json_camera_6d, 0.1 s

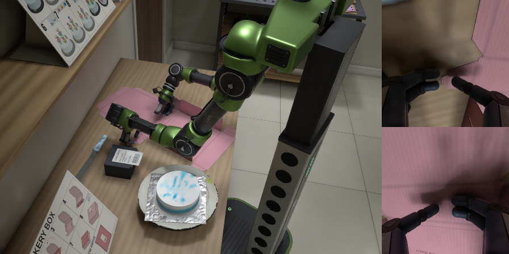R -140 -55 1851, -16 82 54, 55 -38 74, 20, tips 0 -19 129, 12 18 130, -12 18 130. L -267 61 1701, -2 69 72, 57 -58 58, 19, tips 0 19 130, 12 -18 130, -12 -17 130. Base. Camera 1221, 5 -74 -68
{"right": {"position": [-0.140, -0.055, 1.851], "rotation": [-0.820, -0.420, 0.389, 0.549, -0.383, 0.743], "gripper": 0.020, "thumb": [0.000, -0.019, 0.129], "index": [0.012, 0.018, 0.130], "middle": [-0.012, 0.018, 0.130]}, "left": {"position": [-0.267, 0.061, 1.701], "rotation": [-0.820, -0.423, 0.386, 0.572, -0.583, 0.577], "gripper": 0.019, "thumb": [0.000, 0.019, 0.130], "index": [0.012, -0.018, 0.130], "middle": [-0.012, -0.017, 0.130]}, "base": [0.000, 0.000, 0.000]}

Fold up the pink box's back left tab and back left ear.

{"right": {"position": [-0.139, -0.047, 1.858], "rotation": [-0.823, -0.413, 0.391, 0.545, -0.375, 0.750], "gripper": 0.027, "thumb": [0.000, -0.020, 0.129], "index": [0.012, 0.024, 0.135], "middle": [-0.012, 0.027, 0.136]}, "left": {"position": [-0.269, 0.072, 1.712], "rotation": [-0.820, -0.422, 0.387, 0.571, -0.557, 0.603], "gripper": 0.019, "thumb": [0.000, 0.019, 0.130], "index": [0.012, -0.018, 0.130], "middle": [-0.012, -0.017, 0.130]}, "base": [0.000, 0.000, 0.000]}
